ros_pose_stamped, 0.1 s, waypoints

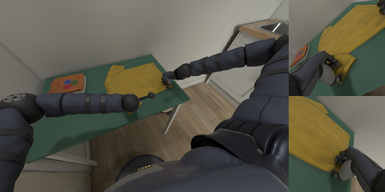R 517 -364 15, 1 0 -100, 100 0 1, 26, tips 15 26 124, 21 67 125, 4 67 125, -12 66 122, -28 70 110. L 441 -80 16, 0 0 -100, -100 0 0, 28, tips 15 -24 124, 21 -67 125, 4 -67 125, -12 -66 122, -28 -69 109. Base. Head -23 52. Camera 118 -29 530, 56 -24 -79, -40 -92 0
right_pose: {position: {x: 0.5169, y: -0.3642, z: 0.0151}, orientation: {x: 0.707, y: 0.707, z: 0.003, w: 0.003}}
right_gripper: {position: 0.0260}
right_thumb: {thumb_x: 0.0152, thumb_y: 0.0258, thumb_z: 0.1241}
right_index: {index_x: 0.0207, index_y: 0.0669, index_z: 0.1249}
right_middle: {middle_x: 0.0040, middle_y: 0.0668, middle_z: 0.1247}
right_ring: {ring_x: -0.0124, ring_y: 0.0659, ring_z: 0.1218}
right_little: {little_x: -0.0277, little_y: 0.0699, little_z: 0.1095}
left_pose: {position: {x: 0.4409, y: -0.0804, z: 0.0156}, orientation: {x: -0.707, y: 0.707, z: -0.002, w: 0.000}}
left_gripper: {position: 0.0280}
left_thumb: {thumb_x: 0.0148, thumb_y: -0.0240, thumb_z: 0.1242}
left_index: {index_x: 0.0208, index_y: -0.0668, index_z: 0.1250}
left_middle: {middle_x: 0.0042, middle_y: -0.0670, middle_z: 0.1248}
left_ring: {ring_x: -0.0124, ring_y: -0.0656, ring_z: 0.1217}
left_little: {little_x: -0.0276, little_y: -0.0688, little_z: 0.1094}
base: {forward: 0.0000, left: 0.0000, turn_left: 0.000}
head: {pan: -0.407, tilt: 0.911}

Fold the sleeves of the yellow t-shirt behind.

right_pose: {position: {x: 0.5184, y: -0.3647, z: 0.0121}, orientation: {x: 0.707, y: 0.707, z: 0.000, w: 0.000}}
right_gripper: {position: 0.0225}
right_thumb: {thumb_x: 0.0152, thumb_y: 0.0280, thumb_z: 0.1241}
right_index: {index_x: 0.0207, index_y: 0.0642, index_z: 0.1250}
right_middle: {middle_x: 0.0040, middle_y: 0.0641, middle_z: 0.1248}
right_ring: {ring_x: -0.0124, ring_y: 0.0624, ring_z: 0.1218}
right_little: {little_x: -0.0277, little_y: 0.0660, little_z: 0.1095}
left_pose: {position: {x: 0.4434, y: -0.0799, z: 0.0124}, orientation: {x: -0.707, y: 0.707, z: 0.000, w: 0.000}}
left_gripper: {position: 0.0229}
left_thumb: {thumb_x: 0.0148, thumb_y: -0.0276, thumb_z: 0.1241}
left_index: {index_x: 0.0208, index_y: -0.0640, index_z: 0.1250}
left_middle: {middle_x: 0.0042, middle_y: -0.0641, middle_z: 0.1248}
left_ring: {ring_x: -0.0124, ring_y: -0.0621, ring_z: 0.1217}
left_little: {little_x: -0.0276, little_y: -0.0649, little_z: 0.1094}
